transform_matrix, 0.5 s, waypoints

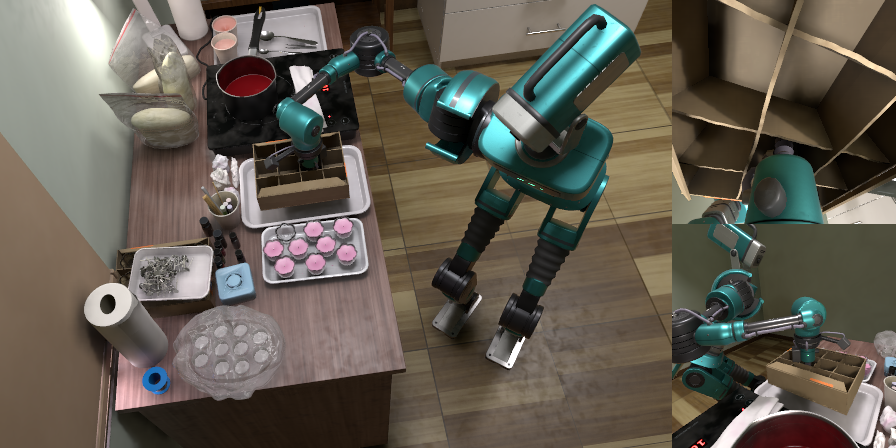R 240 -460 62, 0 1 -100, -26 -97 -1, 0. Camera 893 135 1221, -41 -34 -84, -56 83 -6
matrix: 0.965 -0.261 0.000 0.240 -0.261 -0.965 0.009 -0.460 -0.003 -0.008 -1.000 0.062; gripper: 0.000

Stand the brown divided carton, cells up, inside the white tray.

matrix: 0.969 -0.246 0.000 0.236 -0.246 -0.969 0.007 -0.465 -0.002 -0.007 -1.000 0.051
